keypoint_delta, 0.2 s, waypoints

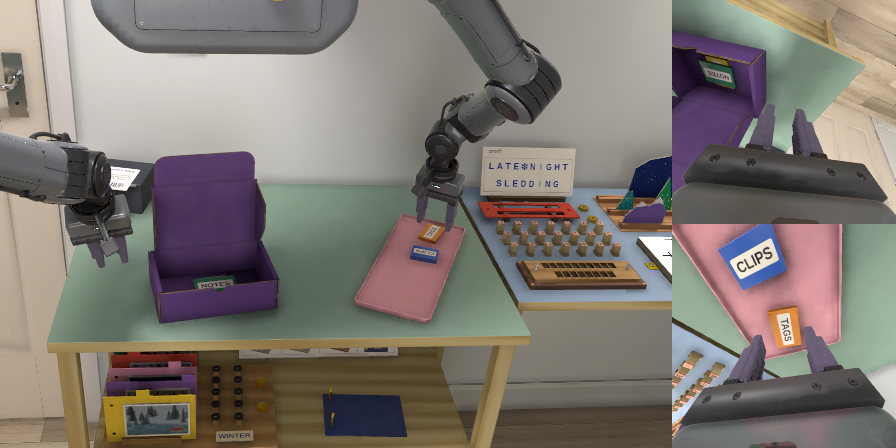R 288 822 1467, 7 98 16, -90 -1 43, 55. L -321 729 1098, 6 92 38, -95 16 -26, 28. Base. Camera 870, 4 50 86, 100 -8 0

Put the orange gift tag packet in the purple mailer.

R498521503495500500503500495 L501501499499498502499499502 B501500500
